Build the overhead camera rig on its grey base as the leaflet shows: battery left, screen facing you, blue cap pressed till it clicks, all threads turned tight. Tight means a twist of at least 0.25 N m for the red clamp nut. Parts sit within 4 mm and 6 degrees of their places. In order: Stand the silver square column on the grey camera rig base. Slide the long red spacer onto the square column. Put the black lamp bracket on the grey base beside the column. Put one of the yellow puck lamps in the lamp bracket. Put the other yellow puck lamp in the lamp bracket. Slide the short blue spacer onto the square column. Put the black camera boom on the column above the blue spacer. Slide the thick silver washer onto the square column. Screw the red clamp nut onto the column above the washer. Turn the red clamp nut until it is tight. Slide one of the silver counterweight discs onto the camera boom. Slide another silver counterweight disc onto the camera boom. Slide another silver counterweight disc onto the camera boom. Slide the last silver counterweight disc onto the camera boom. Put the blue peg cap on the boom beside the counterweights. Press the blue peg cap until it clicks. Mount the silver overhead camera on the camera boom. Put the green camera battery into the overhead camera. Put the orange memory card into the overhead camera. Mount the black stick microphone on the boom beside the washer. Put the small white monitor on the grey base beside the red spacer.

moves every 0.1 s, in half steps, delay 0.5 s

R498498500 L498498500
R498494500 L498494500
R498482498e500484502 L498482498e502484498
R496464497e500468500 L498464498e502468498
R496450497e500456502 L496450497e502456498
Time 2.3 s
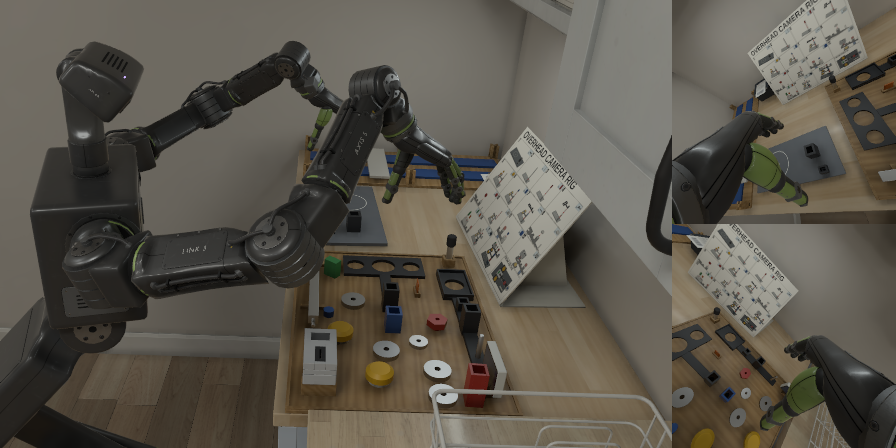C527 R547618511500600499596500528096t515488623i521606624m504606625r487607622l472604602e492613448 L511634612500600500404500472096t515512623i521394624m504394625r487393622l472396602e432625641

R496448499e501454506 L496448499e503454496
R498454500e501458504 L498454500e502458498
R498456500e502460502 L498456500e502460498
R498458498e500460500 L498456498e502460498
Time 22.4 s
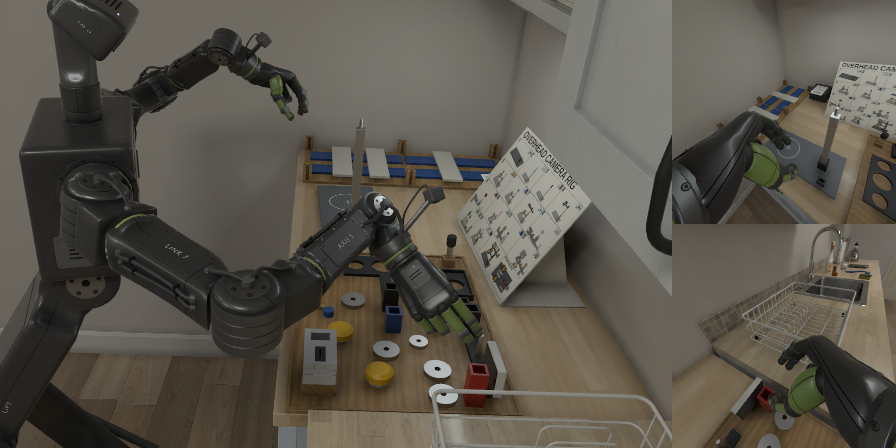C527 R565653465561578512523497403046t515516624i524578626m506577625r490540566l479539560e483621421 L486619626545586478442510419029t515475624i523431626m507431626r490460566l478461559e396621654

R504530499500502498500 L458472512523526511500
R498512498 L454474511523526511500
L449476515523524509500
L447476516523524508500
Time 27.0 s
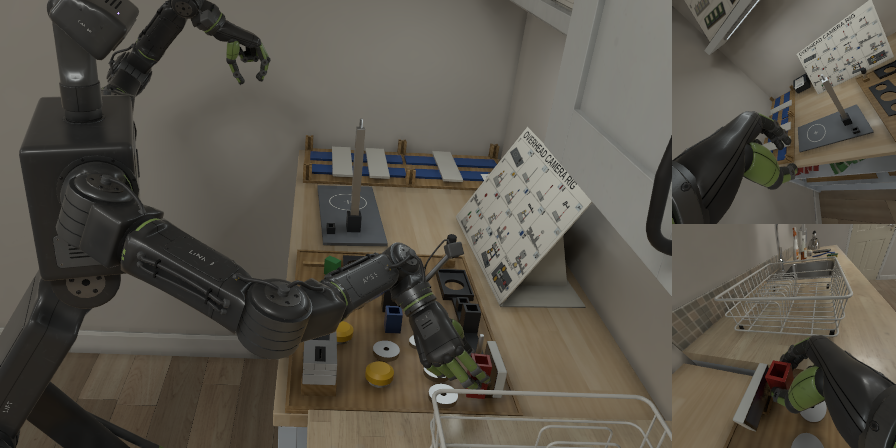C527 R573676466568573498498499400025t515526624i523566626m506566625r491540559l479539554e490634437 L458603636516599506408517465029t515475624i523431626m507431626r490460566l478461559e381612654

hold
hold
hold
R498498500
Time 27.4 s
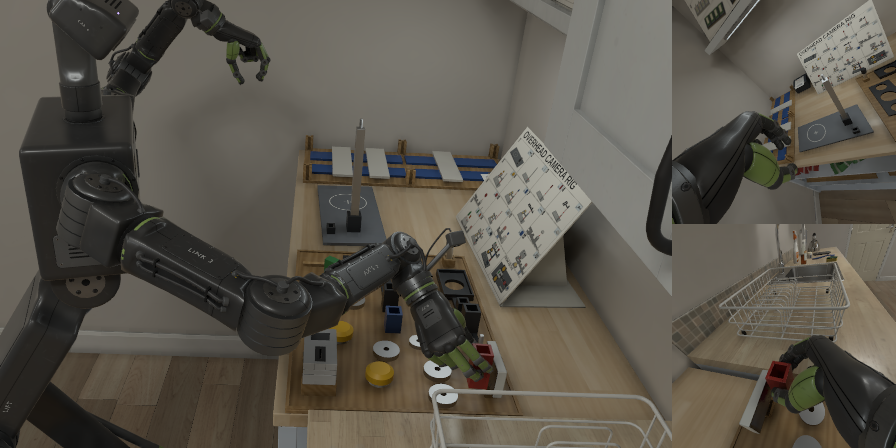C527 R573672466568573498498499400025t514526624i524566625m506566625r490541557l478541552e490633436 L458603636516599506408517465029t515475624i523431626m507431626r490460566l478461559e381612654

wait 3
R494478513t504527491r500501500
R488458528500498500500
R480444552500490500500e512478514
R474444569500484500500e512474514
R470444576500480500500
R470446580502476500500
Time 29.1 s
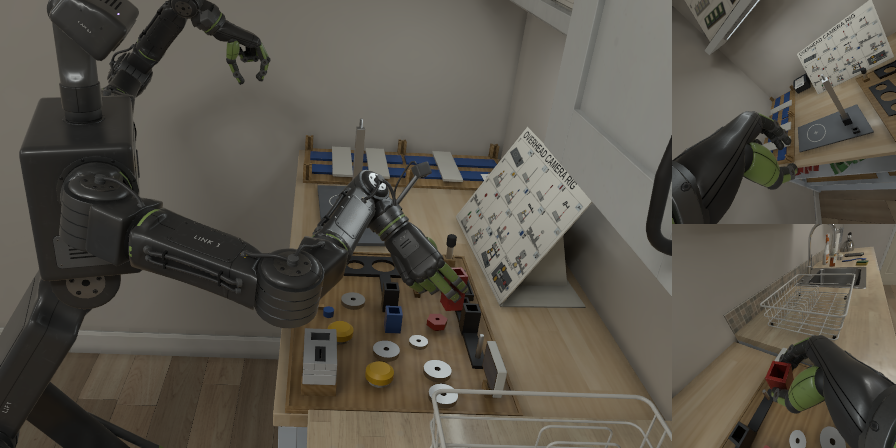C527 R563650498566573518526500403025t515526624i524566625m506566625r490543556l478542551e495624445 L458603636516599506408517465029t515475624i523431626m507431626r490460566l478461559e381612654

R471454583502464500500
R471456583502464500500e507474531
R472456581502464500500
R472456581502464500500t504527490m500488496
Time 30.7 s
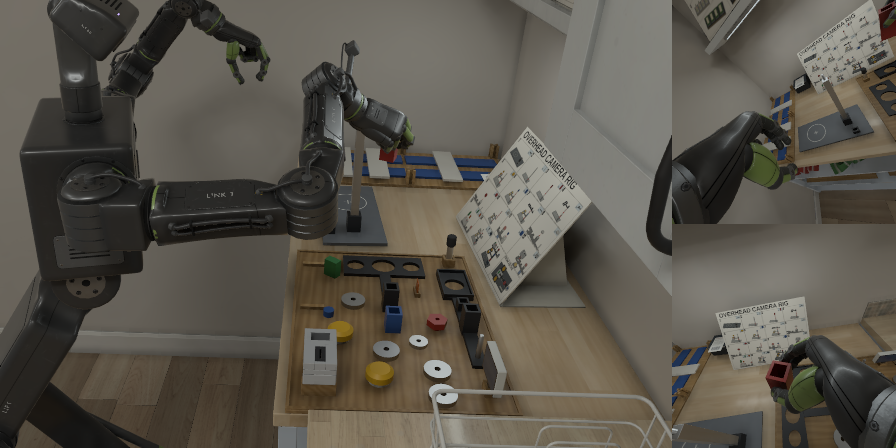C527 R537614573517572567596504472025t515526624i524566625m506567625r490543556l478542551e499607476 L458603636516599506408517465029t515475624i523431626m507431626r490460566l478461559e382612654

R469476586500482500500e458442566
R473482575502488498500e457448560
R480500550502494500500e467470542
R490516525502498500500e483486522
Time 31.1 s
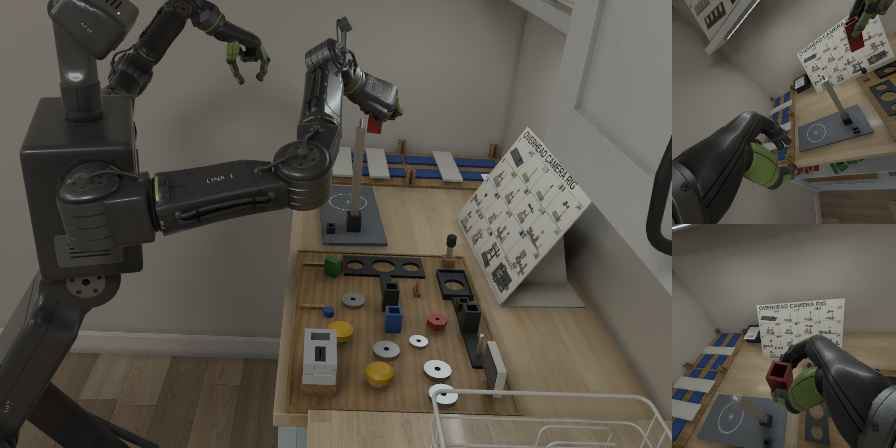C527 R530606593501572569600505493025t515526624i524566625m506567625r490543556l478542551e496602491 L458604636516599506408517465029t515475624i523431626m507431626r490460566l478461559e381612654

R497514506
R501504496
hold
hold
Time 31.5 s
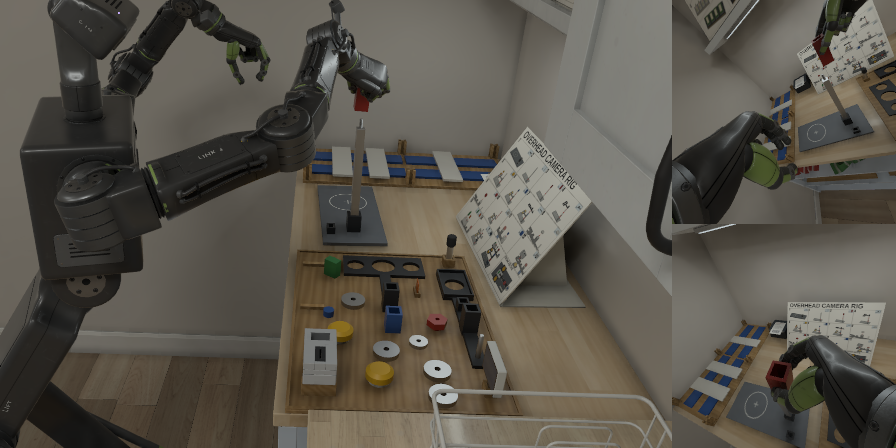C527 R524601613490572569600506508025t515526624i524566625m506567625r490543556l478542551e487592505 L458604636516599506408517465029t515475624i523431626m507431626r490460566l478461559e381612654

R496498497
hold
hold
hold
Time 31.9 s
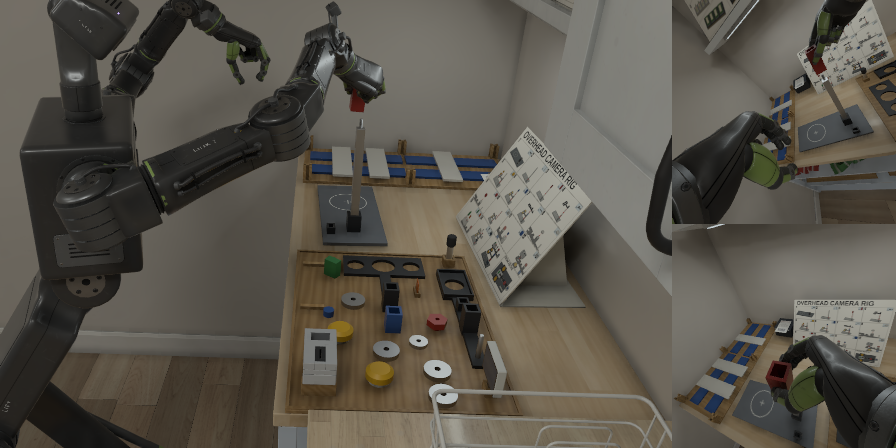C527 R523604617490571569599506509025t515526624i524566625m506567625r490543556l478542551e486590508 L459603636516599506408517465029t515475624i523431626m507431626r490460566l478461559e382612654

hold
R499498496
R501502496498500498500
R502506498
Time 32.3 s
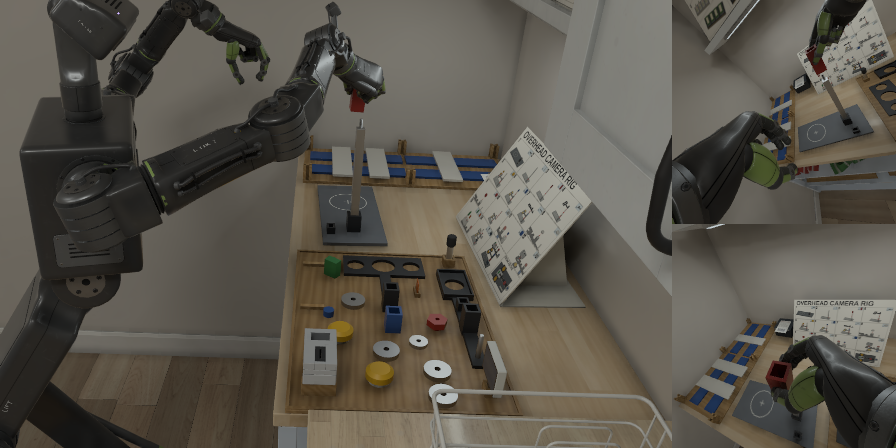C527 R523604617490572569599506509025t515526624i524566625m506567625r490543556l478542551e486590508 L458604636516599506408517465029t515475624i523431626m507431626r490460566l478461559e382612654

R502508500498500498500e493496505
R502508500498500498500t505527490e493492507
R502504498499500496500e495496507
R502506498e495500505
R502506500498500498500e494506511
R502506500e494506511
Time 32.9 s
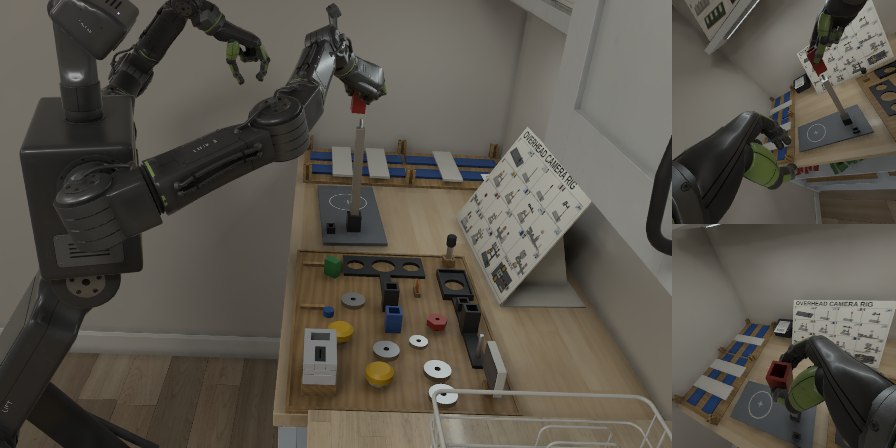C527 R523605617490572569599505509025t515526624i524566625m506567625r490543556l478542551e485591508 L458603636516599506408517465029t515475624i523431626m507431626r490460566l478461559e382612654

R502508498500500498500
R501506496
R499508496
R499508496
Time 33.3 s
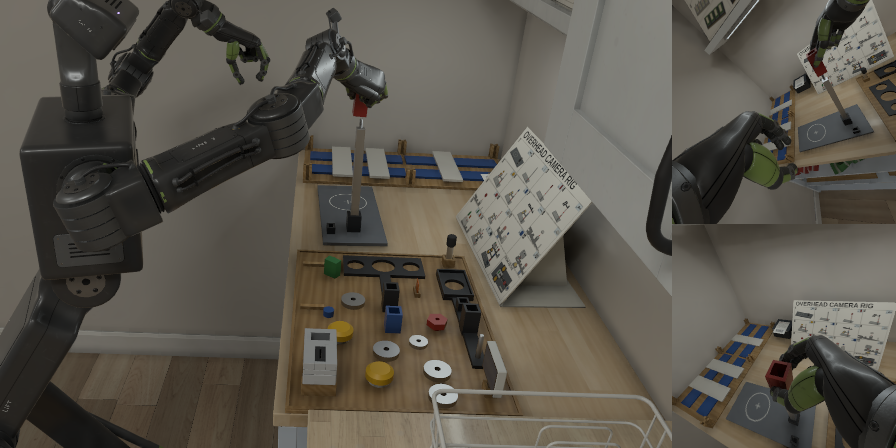C527 R524607617492573568600503509025t517527624i524566625m506566625r490543556l478542551e485589508 L458604636516599506408517465029t515475624i523431626m507431626r490460566l478461560e382612654

R497510495t502527491
R497510495
R498508498
R499508496
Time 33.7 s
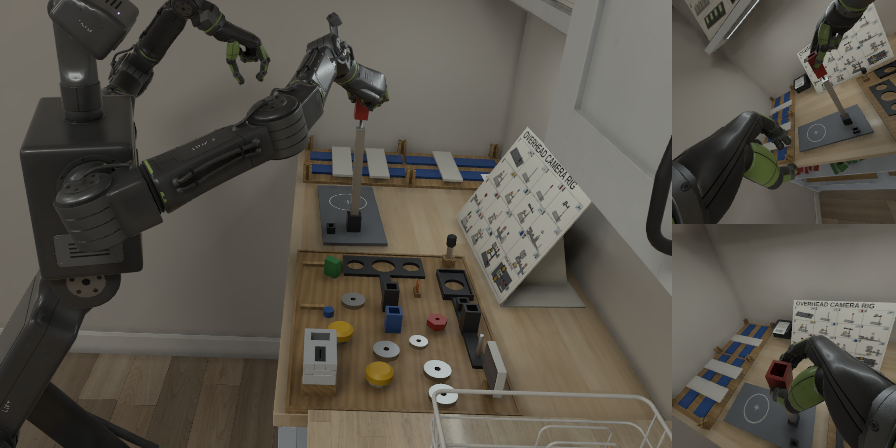C527 R525609618493574567600502509025t517527624i524567625m506566625r490543556l478542551e485590509 L458604636516599506408517465029t515475624i523431626m507431626r490460566l478461559e382612654

R497508495
R497508495
R498508498
R499508496
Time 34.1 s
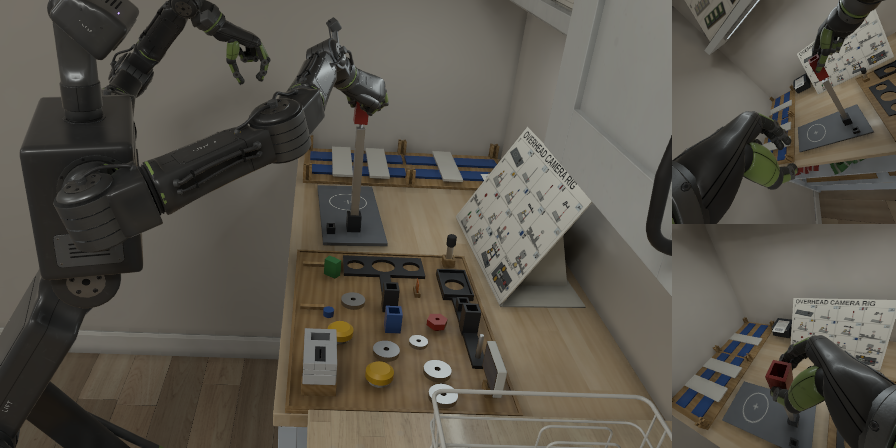C527 R525612618493574567600502509025t516526624i524566625m506566625r490543556l478542551e486592508 L458603636516599506408517465029t515475624i523431626m507431626r490460566l478461559e382612654

R499508496
R499508496
R497504495
R497500495
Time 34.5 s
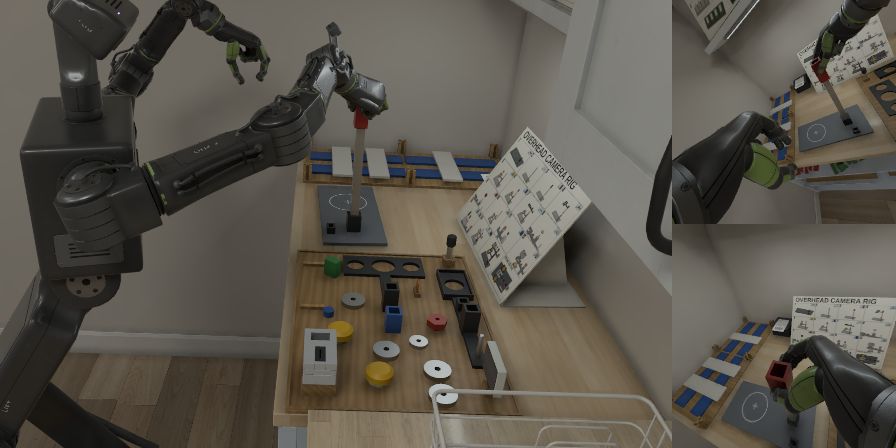C527 R525614618493574567600502509025t516526624i524566625m506566625r490543556l478542551e486593508 L458604636516599506408517465029t515475624i523431626m507431626r490460566l478461560e382612654

hold
hold
hold
hold
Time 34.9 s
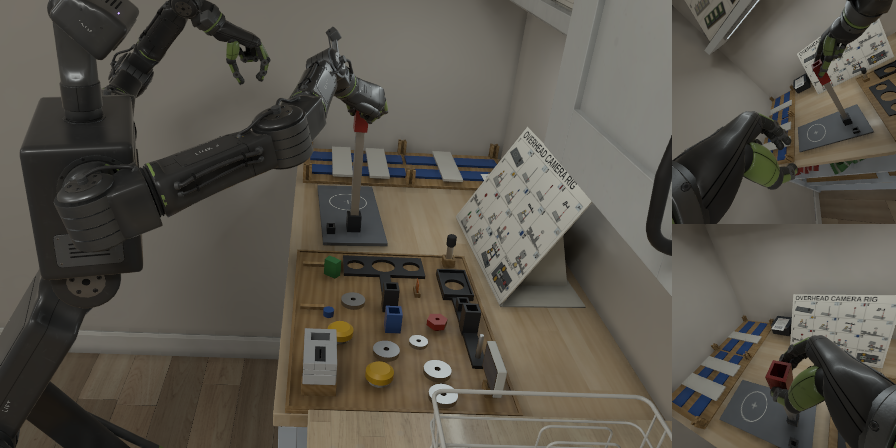C527 R525617618493574567600502509025t516526624i524566625m506566625r490543556l478542551e487594508 L458604636516599506408517465029t515475624i523431626m507431626r490460566l478461559e382612654

R499496496
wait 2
R499518496
R497542495
R497556495
R499558496e506522499
R498562498
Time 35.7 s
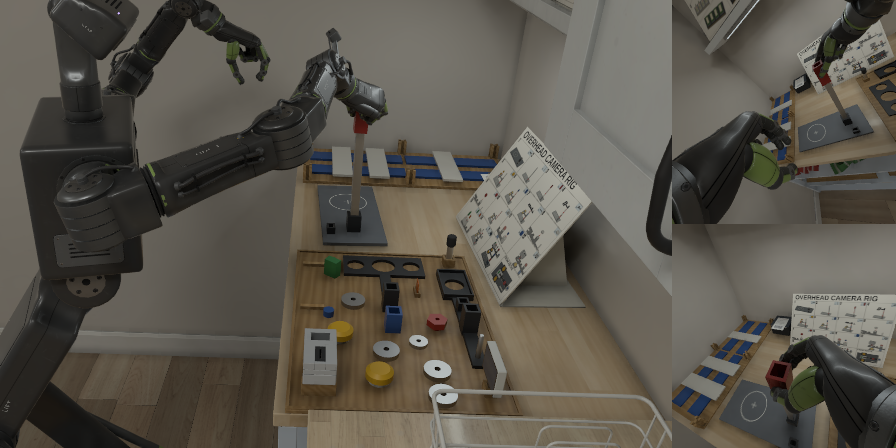C527 R525617618493574567600502509025t516526624i524566625m506566625r490543556l478542551e487594508 L458604636516599506408517465029t515475624i523431626m507431626r490460566l478461559e382612654

R496562497
R497564495
R497562495500502500500e504552501
R497562495
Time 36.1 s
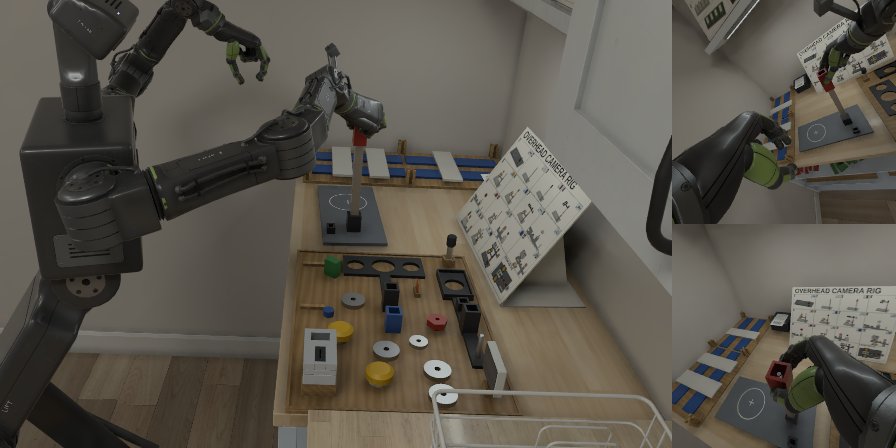C527 R525627618493573567600502509025t516526624i524566625m506566625r490543556l478542551e489598507 L458604636516599506408517465029t515475624i523431626m507431626r490460566l478461559e382612654

R497562495
R497562495
R497562495e497554508
R499564496 Le494500499
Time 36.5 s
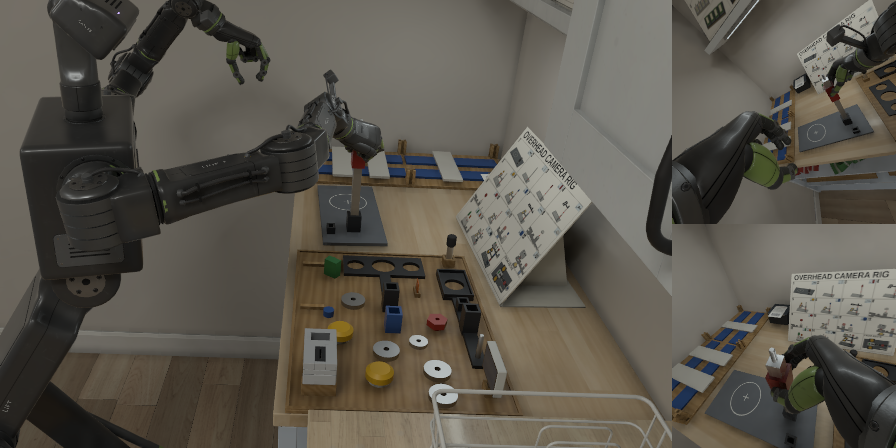C527 R525641618493574567600502509025t515526624i524566625m506566625r490543556l478542551e490605506 L458604636516599506408517465029t515475624i523431626m507431626r490460566l478461559e382612654

R499562496
R497552495
R497544495
R497528495
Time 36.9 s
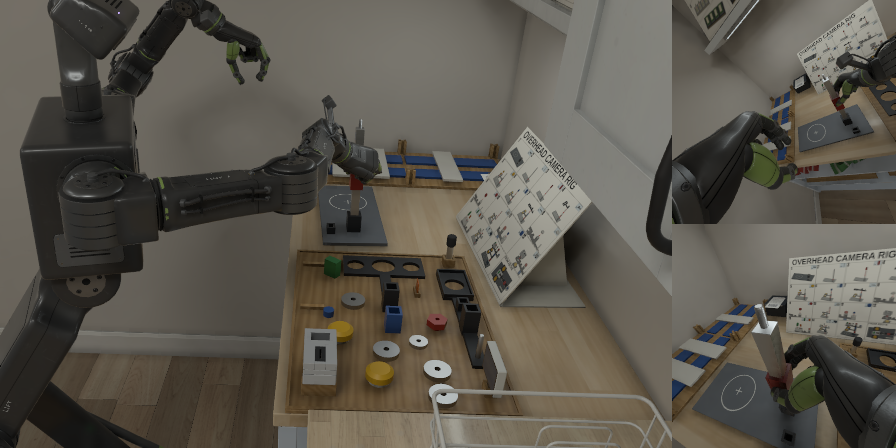C527 R525655618493574567600501508025t515526624i524566625m507566625r490543556l478542551e491615506 L458604636516599506408517465029t515475624i523431626m507431626r490460566l478461559e381612654

R497514495e493520503
hold
hold
hold
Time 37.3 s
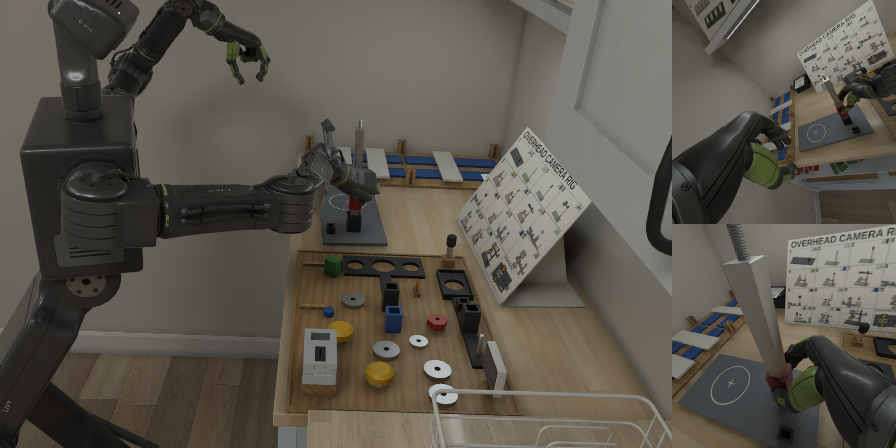C527 R525668618493573568600502508025t515526624i524566625m507567625r490543556l478542551e490624506 L458604636516599506408517465029t515475624i523431626m507431626r490460566l478461559e381612654

R499496496500500500500
hold
hold
hold
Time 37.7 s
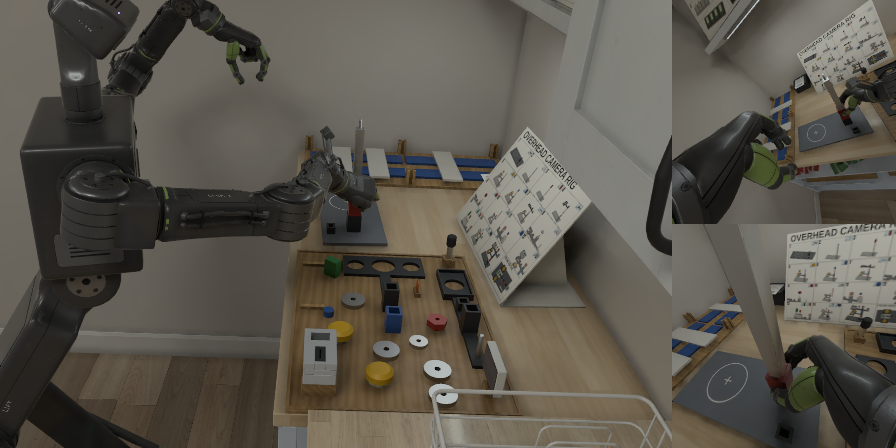C527 R525671618493573568600501508025t516526624i524566625m507567625r490543556l478542551e489628507 L458604636516599506408517465029t515475624i523431626m507431626r490460566l478461559e381611654

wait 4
Rt503524492i498487496m499489496
Rt501511497i499494498m499495498
Rt500499500i500501500m500501500
Rt500497500i500503500m500502500
Rt500496500i500504500m500504500
R498496498t500494500i500507500m500507500r500498502l500499502
Ri499505500m500505500r500499504l500499503
Rt500498500r500499503l501497504
Rr500499506l501499505
R499482482
R500460462r500499504l500500503
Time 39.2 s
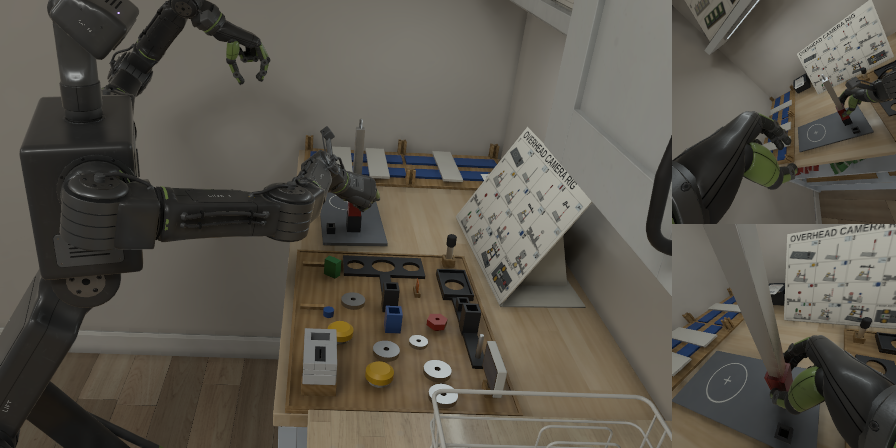C527 R525671617493573568600501508033t515522624i525570625m506570625r490543556l478542551e489628507 L458603636516599506408517465029t515475624i523431626m507431626r490460566l478461559e381612654

R501444437498500500500
R500436421r500500502l500500501e534464422
R495438408496498497500l500500501e532458418
R492446402492498497500e525462413
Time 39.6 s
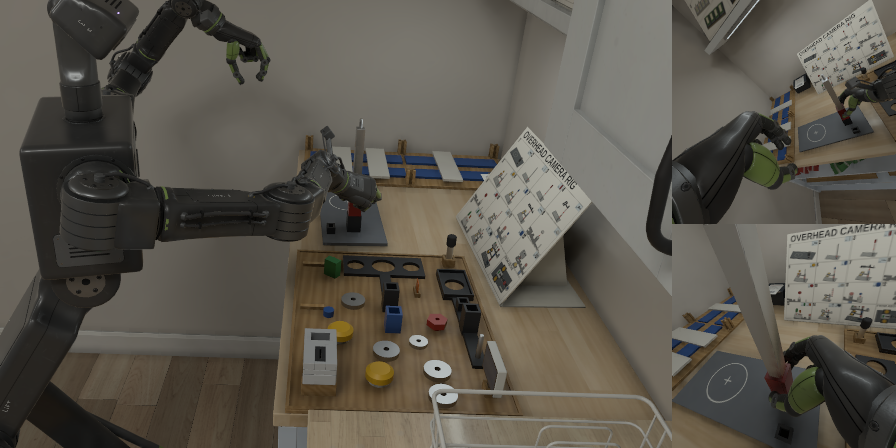C527 R524671617493573567600501508040t515519624i524574625m506574625r490540562l479539557e490628505 L458604636516599506408517465029t515475624i523431626m507431626r490460566l478461559e381612654

R489454399488498496500e519462416
R489454399488498496500e510460417 Le494498499
R487458397486498496500e504460416
R487454397484498496500 Le492496499
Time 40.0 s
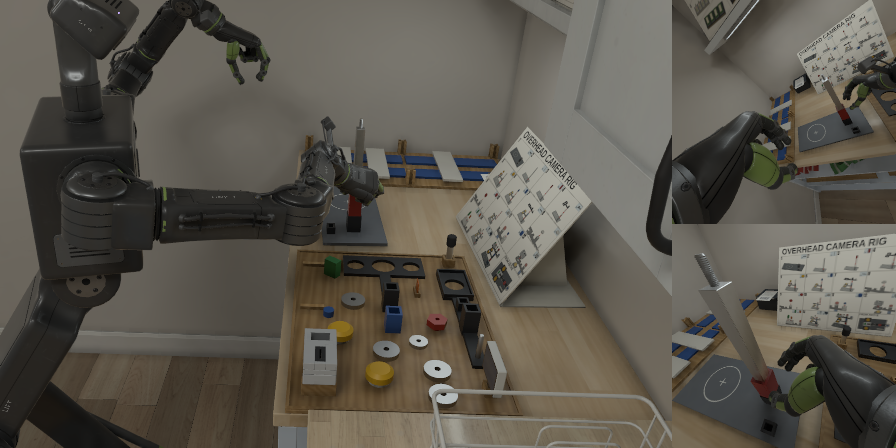C527 R525659603494574567600501508040t515519624i524574625m506574625r490540566l478539559e497620489 L458603636516599506408517465029t515475624i523431626m507431626r490460566l478461559e381612654

R487460395484498496500
R489456397484498496500
R487460397482500495500
R487460397483498493500
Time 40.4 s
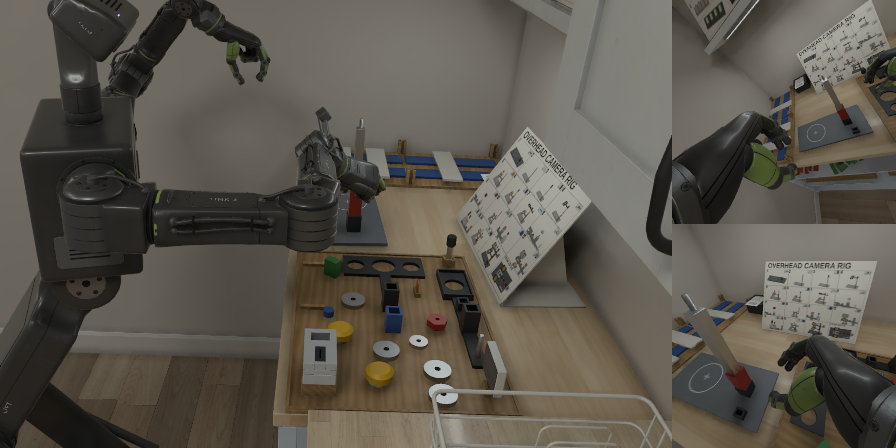C527 R523650582496579561600499509040t515519624i524574625m506574625r490540566l478539560e500612470 L458603636516599506408517465029t515475624i523431626m507431626r490460566l478461559e381612654

R487460397481498493500e473464425
R487460397481498495500e467464424
R487460397481498495500e463470426
R487462397483498493500
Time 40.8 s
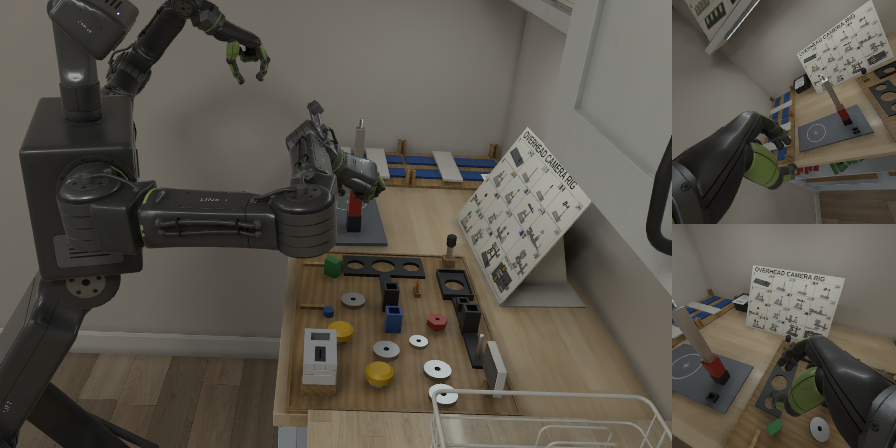C527 R521642562498585553599496510040t515519624i524574625m506574625r490540566l478539560e498606456 L458603636516599506408517465029t515475624i523431626m507431626r490460566l478461559e381611654

R487460397483500493500
R487462395481500493500
R487460397481498495500
R487460397482498495500
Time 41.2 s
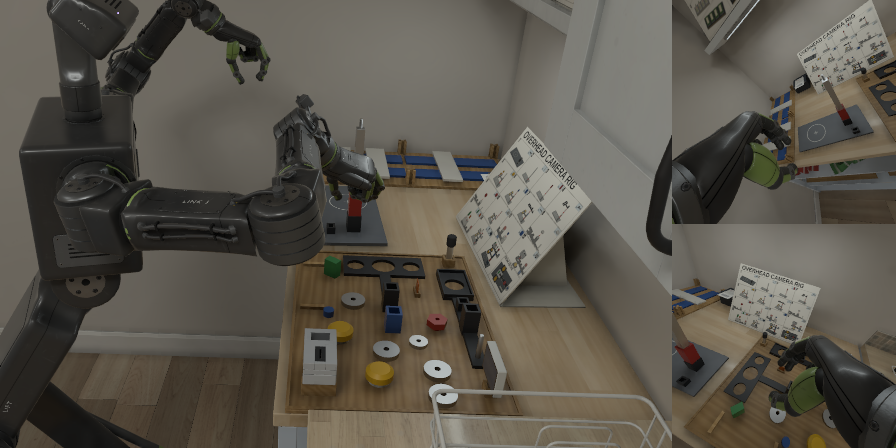C527 R519634540502591542599492511040t515519624i524574625m506574625r490540566l478539560e492599439 L458603636516599506408517465029t515475624i523431626m507431626r490460566l478461559e380611653

R487462397483498493500
R487464397483500493500e440506442
R485464397484500496500e437508446
R485462399486500496500
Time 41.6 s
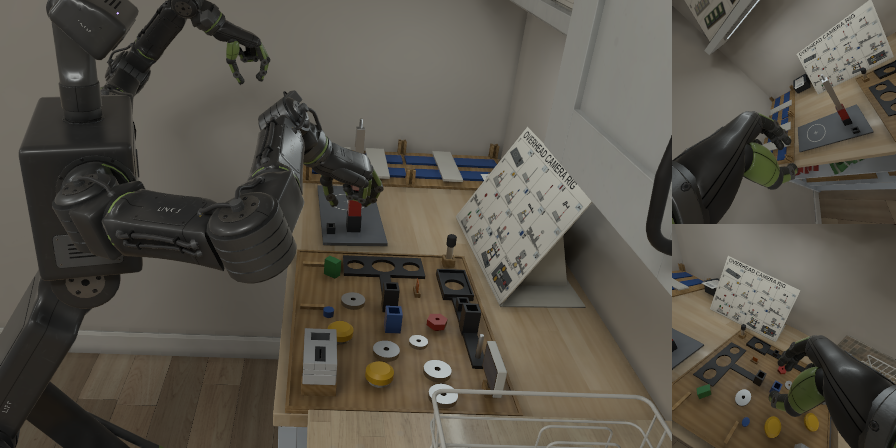C527 R517626518507595530599489513040t515519624i524574625m506574625r490540566l478539560e483596423 L458603636516599506408517465029t515475624i523431626m507431626r490460566l478461559e380611653

R487462399486498496500
R487464397486498496500
R488464401488500496500
R488466407488500496500
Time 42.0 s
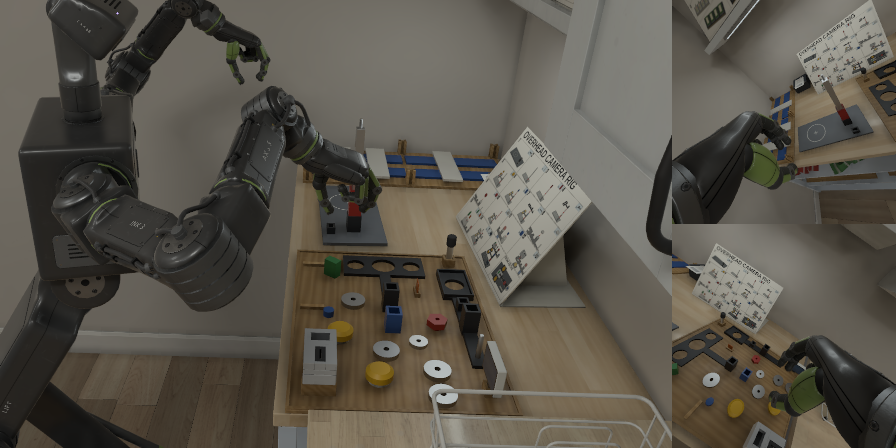C527 R514617492512598516598485515040t515519624i524574625m506574625r490540566l478539560e466598407 L458603636516599506408517465029t515475624i523431626m507431626r490460566l478461559e380611654

R489472424492500497500
R492478442
R495486465
hold
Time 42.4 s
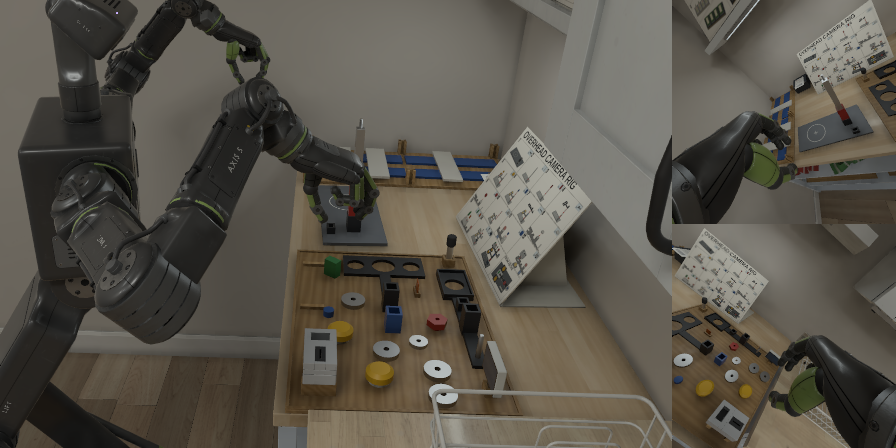C527 R512610473515599508597484518040t515519624i524574625m506574625r490540566l478539560e457603400 L458603636516599506408517465029t515475624i523431626m507431626r490460566l478461559e380611653

hold
hold
R500498500
hold
